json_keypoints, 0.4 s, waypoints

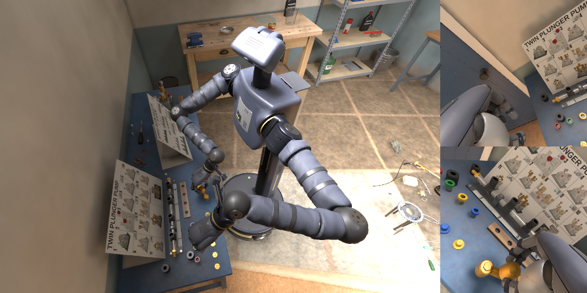R 380 90 888, 0 1 -100, 100 9 0, 21, tips 15 29 124, 24 65 125, 6 66 125, -10 43 56, -22 42 51. L 451 401 1152, 0 0 -100, -100 0 0, 11, tips 15 -28 125, 15 -65 126, 6 -43 74, -10 -40 66, -21 -39 60. Base. Camera 453 619 1860, -21 -60 -77, -93 37 -4
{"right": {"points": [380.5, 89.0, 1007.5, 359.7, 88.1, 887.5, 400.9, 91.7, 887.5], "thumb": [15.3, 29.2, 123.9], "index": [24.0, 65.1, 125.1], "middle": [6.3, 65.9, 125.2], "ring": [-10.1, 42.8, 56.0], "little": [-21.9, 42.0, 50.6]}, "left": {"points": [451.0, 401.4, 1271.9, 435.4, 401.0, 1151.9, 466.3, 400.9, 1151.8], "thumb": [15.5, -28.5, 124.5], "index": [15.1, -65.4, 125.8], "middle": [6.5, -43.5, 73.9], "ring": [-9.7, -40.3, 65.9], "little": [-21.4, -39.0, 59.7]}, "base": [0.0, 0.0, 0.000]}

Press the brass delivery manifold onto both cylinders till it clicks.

{"right": {"points": [387.0, 81.8, 1028.9, 373.9, 80.3, 908.9, 400.5, 82.3, 908.9], "thumb": [18.3, 55.1, 114.9], "index": [21.9, 52.5, 121.0], "middle": [5.3, 52.1, 120.1], "ring": [-10.5, 42.3, 55.6], "little": [-21.5, 42.0, 50.5]}, "left": {"points": [450.7, 402.0, 1271.9, 435.5, 400.9, 1151.9, 465.9, 400.8, 1151.9], "thumb": [15.4, -28.4, 124.5], "index": [15.0, -65.1, 125.8], "middle": [6.4, -43.6, 74.0], "ring": [-9.7, -40.2, 66.0], "little": [-21.3, -39.0, 59.8]}, "base": [-0.1, 0.0, 0.001]}
